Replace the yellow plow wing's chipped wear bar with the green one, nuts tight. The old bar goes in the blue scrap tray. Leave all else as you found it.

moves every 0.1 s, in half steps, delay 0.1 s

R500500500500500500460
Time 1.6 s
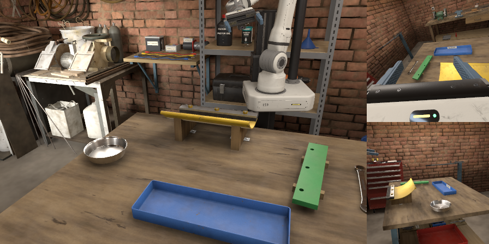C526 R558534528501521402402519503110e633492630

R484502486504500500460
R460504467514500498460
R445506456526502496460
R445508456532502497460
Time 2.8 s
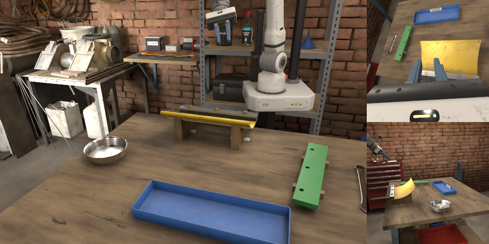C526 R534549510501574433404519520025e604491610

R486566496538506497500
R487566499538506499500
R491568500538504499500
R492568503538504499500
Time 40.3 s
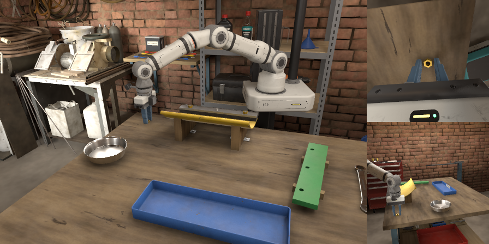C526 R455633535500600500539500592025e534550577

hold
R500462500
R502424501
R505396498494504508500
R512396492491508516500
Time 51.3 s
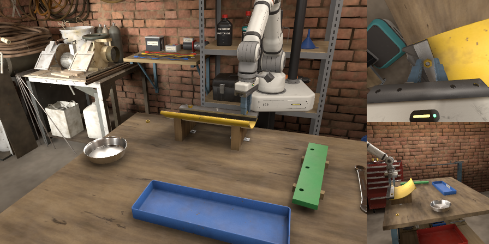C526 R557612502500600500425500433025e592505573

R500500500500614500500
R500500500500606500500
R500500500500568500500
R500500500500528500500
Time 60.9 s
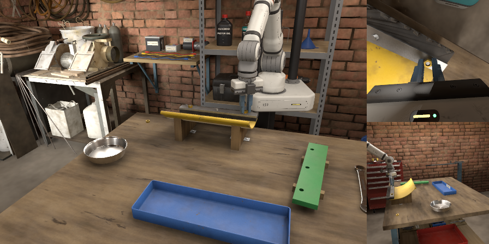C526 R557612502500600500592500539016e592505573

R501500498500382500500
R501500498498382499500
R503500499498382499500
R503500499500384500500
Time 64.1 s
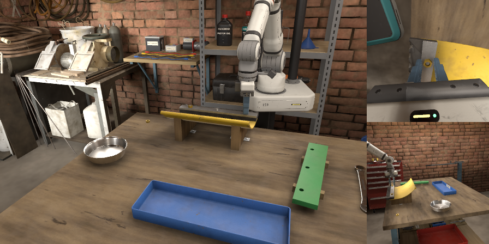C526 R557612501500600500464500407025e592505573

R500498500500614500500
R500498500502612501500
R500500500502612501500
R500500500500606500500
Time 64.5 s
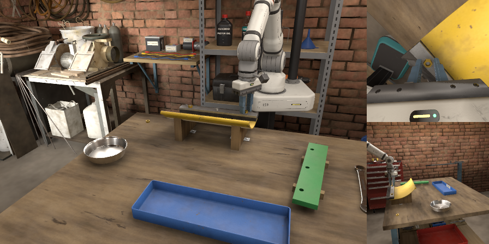C526 R557612501500600500408500461025e592505573

R500500500500570500500
R499498502500528500500
R500500500
R500500500499500502483
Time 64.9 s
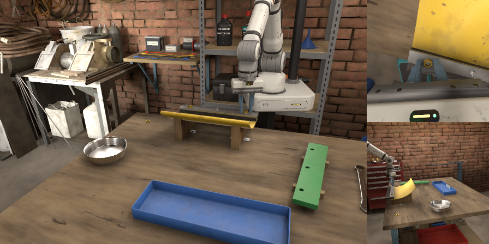C526 R557612501500600500400500502025e592505573

hold
hold
hold
hold
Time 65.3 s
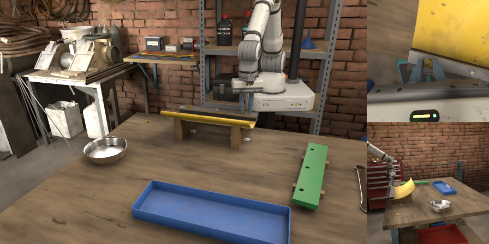C526 R557612501500600500400500502017e592505573

hold
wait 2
R502500501501454498500
R502500501501406498500
R502498501500384500500
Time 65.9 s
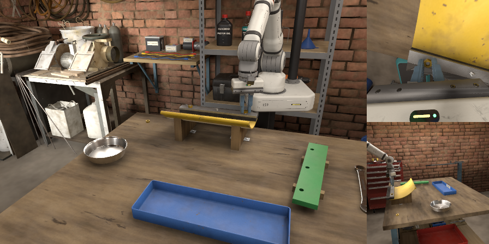C526 R557612501500600500402500481016e592505573

R500498500500384500500
R500498500501382498500
R500498500501382498500
R500498500500382500500
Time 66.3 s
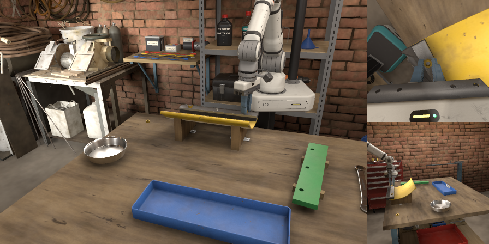C526 R557612502500600500448500414016e592505573

R500498500500382500500
R500498500500382500500
R498500499500384500500
R498500499500384500500
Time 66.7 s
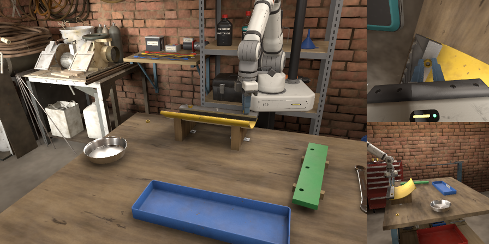C526 R557612502500600500529500404016e592505573

R499498497500382500500
R499498497500382500500
R499500497500382500500
R501500498500382500500
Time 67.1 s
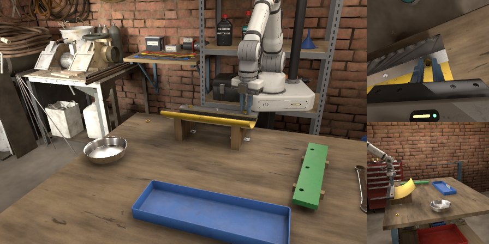C526 R557611502500600500590500457016e592505573

R501498498501382498500
R501498498501382498500
R501500498498382499500
R501500498498382499500
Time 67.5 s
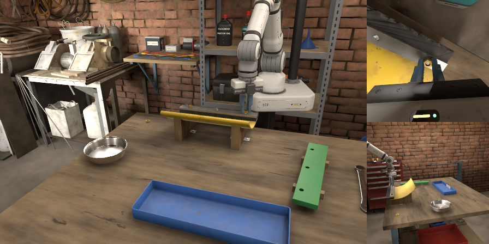C526 R557611502500600500592500538016e592505573

R501500498500384500500
R503500499500384500500
R503500499501382498500
R503500499501382498500
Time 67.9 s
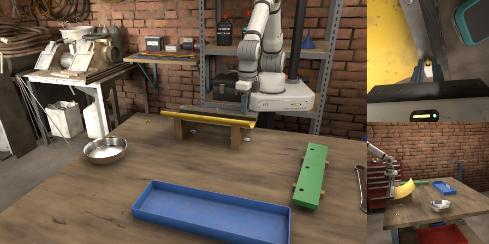C526 R556611502500600500534500594016e592505573

R503500499501382498500
R503498499498382499500
R503500499498390499510
R503500499500428500509
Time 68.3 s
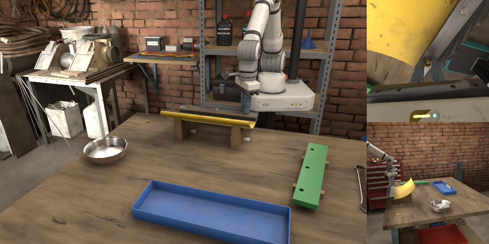C526 R556611502500600500453500589016e592505573

hold
hold
R499500502501508498500
R499498502501544498500
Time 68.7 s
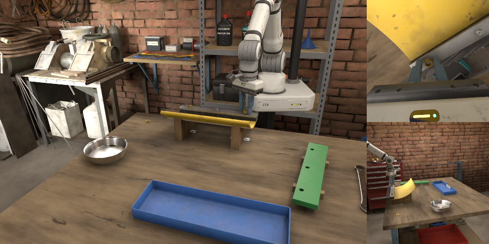C526 R557611501500600500436500577025e592505573

R500500500500586500500
R500500500499608502500
R502500501500614500500
R500498500500614500500
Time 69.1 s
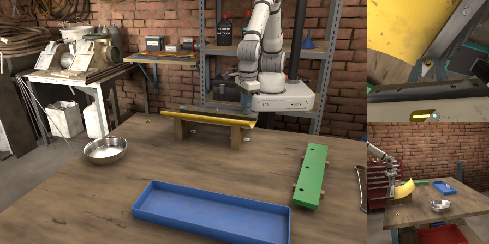C526 R557611501500600500490500599025e592505573

R500498500500614500500
R500500500500612500500
R500500500500614500500
R500500500500614500500
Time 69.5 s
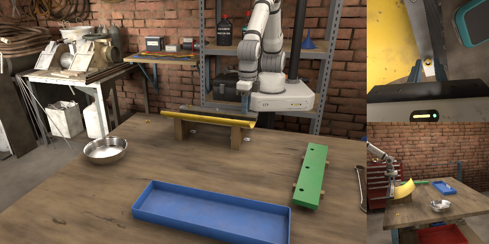C526 R557611501500600500565500576025e592505573

R500500500500614500500
R502500501500612500500
R500500500502612501500
R500500500502614501500
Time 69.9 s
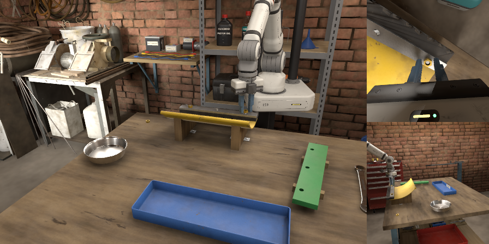C526 R557611501500600500600500506025e592505573

R500500500500614500500
R499498502500614500500
R499498502500612500500
R500500500500612500500
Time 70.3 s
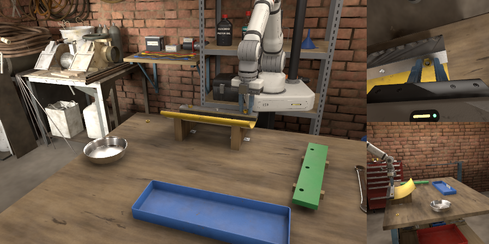C526 R557611502500600500573500432025e592505573

R500500500500614500500
R500500500500614500500
R500500500500614500500
R500500500500614500500
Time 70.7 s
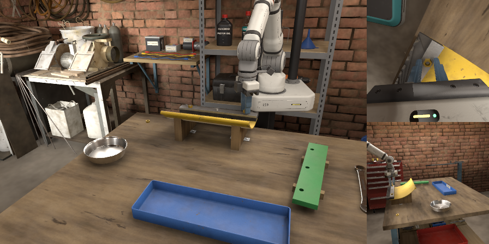C526 R557611501500600500502500400025e592505573

R500500500500612500500
R500500500500612500500
R500500500499614502500
R500498500501614503500
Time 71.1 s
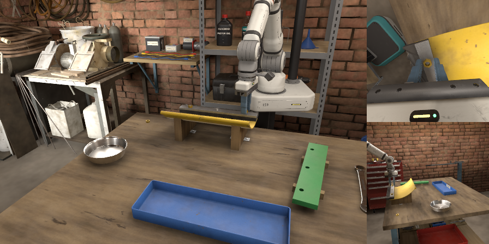C526 R557611501501600500429500429025e592505573

R502498501500606500500
R500500500500568500500
R499500502500528500500
hold
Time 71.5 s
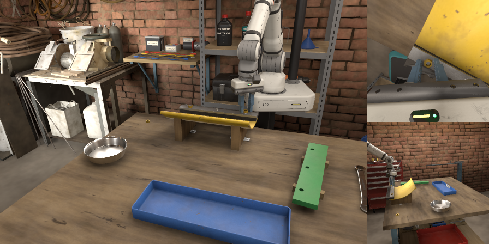C526 R557611502500600500402500482025e592505573

R500500500500500500483
hold
hold
hold
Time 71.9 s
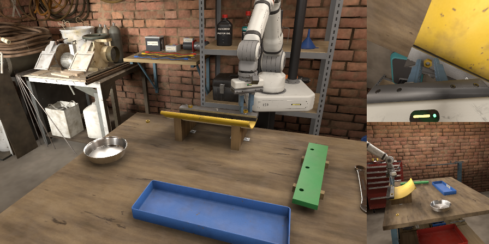C526 R557611501500600500402500483017e592505573

hold
hold
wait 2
R500498500500454500500
R500498500500408500500
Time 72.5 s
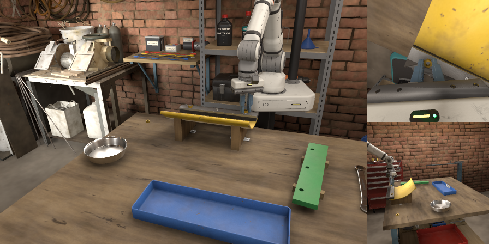C526 R557611501500600500404500472016e592505573

R500498500500384500500
R500498500500384500500
R500498500500384500500
R500498500501384498500
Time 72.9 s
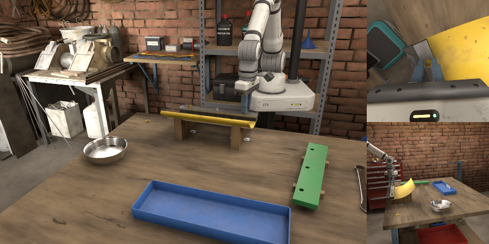C526 R557611502500600500455500411016e592505573

R500498500501382498500
R500498500500382500500
R500498500500384500500
R500498500500384500500
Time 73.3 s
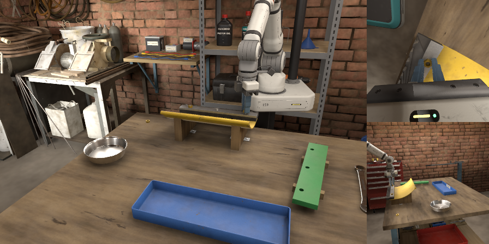C526 R557611502500600500536500407016e592505573

R501498498500384500500
R501498498500382500500
R501498498500382500500
R501498498501384498500
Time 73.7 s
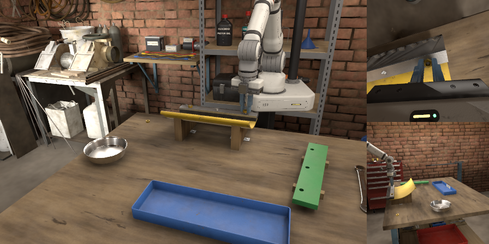C526 R557611502500600500593500463016e592504573

R501498498501384498500
R501498498498384499500
R501498498498382499500
R501498498498382499500
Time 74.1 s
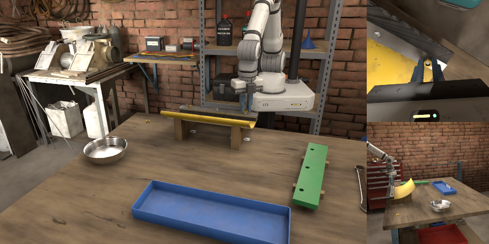C526 R557611502500600500590500544016e592505573

R501498498500384500500
R501498498500384500500
R503498499500384500500
R503498499501384498500
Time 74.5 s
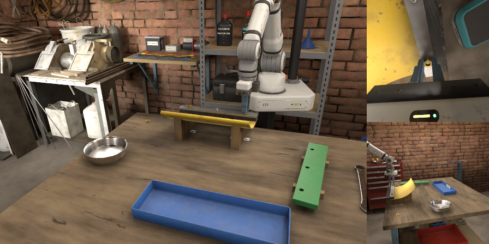C526 R556611502500600500529500596016e592505573

R503498499501382498500
R503498499499390497500
R503494499498430499500
R502492501500472500500
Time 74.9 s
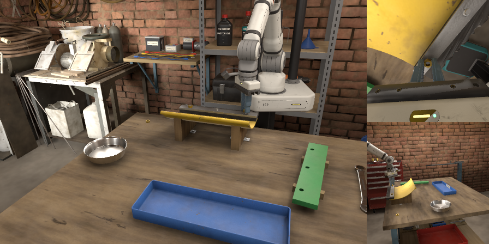C526 R556611502500600500460500591016e592504574

R502494501
hold
hold
R483470503497502501500
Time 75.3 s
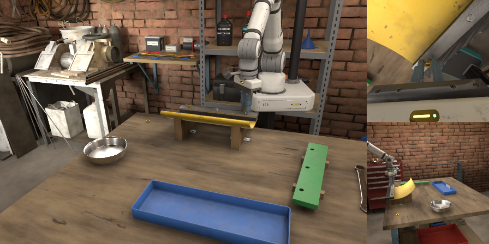C526 R557610502500600500457500590016e593504574

R464446508492506503500
R442446514483512510500
R427468516474518515500
R419484515470522518500
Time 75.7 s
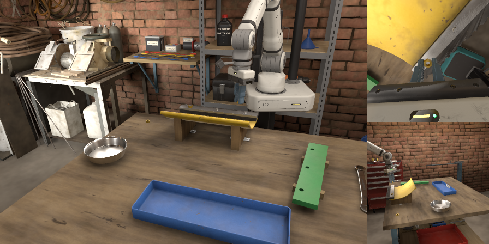C526 R546601504494599489464508593016e592501582

R419488515470522518500
R421492515472522518500
R420494517473524517500
R410496521476528514500
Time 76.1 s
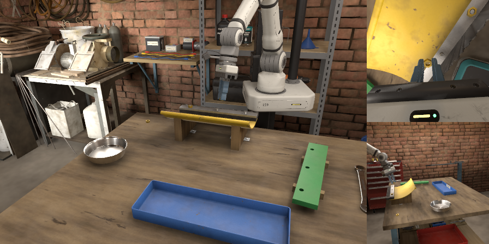C526 R529599507479594472478524595016e591498588

R399496525481530509500
R389498530487532505500
R385498532491534500500
R384500534495536498500
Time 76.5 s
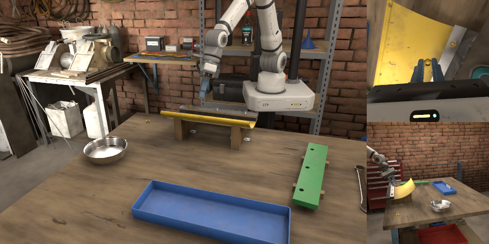C526 R507599513469589468498533594016e584500589

R386500535495536496500
R389504534497534492500
R393508534500534489500
R409514532506530481500
